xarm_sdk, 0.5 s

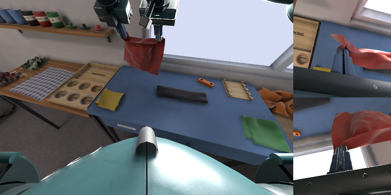R 556 -48 1074, 49 -12 -86, 25 97 0, 2. L 591 101 1071, 48 -11 -87, -25 -97 -1, 2. Base. Head 0 49. Camera 107 0 1210, 66 0 -75, 0 -100 0
right.set_servo_cartesian([555.7, -48.4, 1074.0, 179.9, 30.4, 165.6])
right.set_gripper_position(14)
left.set_servo_cartesian([591.3, 101.4, 1071.1, -179.1, -29.6, -15.1])
left.set_gripper_position(15)
base.move(0.0, 0.0, 0.0)
head.move(0.1, 48.8)

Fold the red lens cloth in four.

right.set_servo_cartesian([550.3, -54.9, 1062.1, 180.0, 30.0, 165.7])
right.set_gripper_position(0)
left.set_servo_cartesian([586.4, 95.5, 1059.1, -179.1, -29.4, -15.3])
left.set_gripper_position(0)
base.move(-0.1, -0.1, 0.0)
